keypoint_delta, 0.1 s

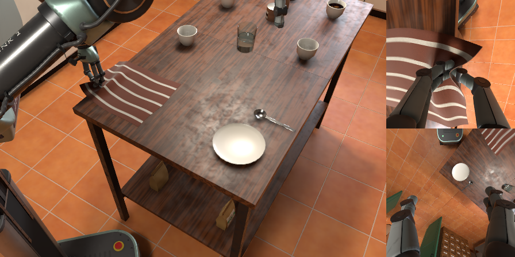R 134 360 638, 0 100 0, -21 0 98, 126, tips 0 -75 146, 12 74 147, -12 74 147. L -382 930 1036, 14 95 -27, -80 27 54, 0, tips 0 8 146, 12 -1 147, -12 -4 147. Camera 951, -1 76 65, 100 1 0

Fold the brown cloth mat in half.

R500500500 L512495492480504512480507511t500481490i500514493m500515493
